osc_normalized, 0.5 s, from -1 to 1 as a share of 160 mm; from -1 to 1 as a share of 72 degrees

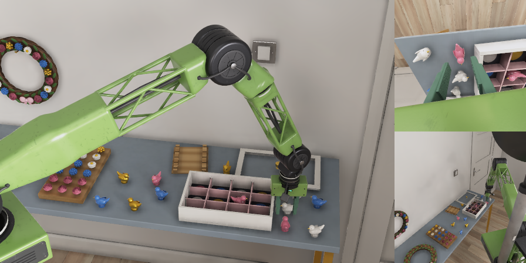R 943 -211 78, 0 0 -100, -76 66 0, 44. Base. Camera -139 -1113 1339, 52 65 -56, 78 -63 -2

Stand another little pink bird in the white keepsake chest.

[0.011, -0.002, -0.114, 0.000, 0.000, -0.018, 0.15, 0.000, 0.000, 0.000]
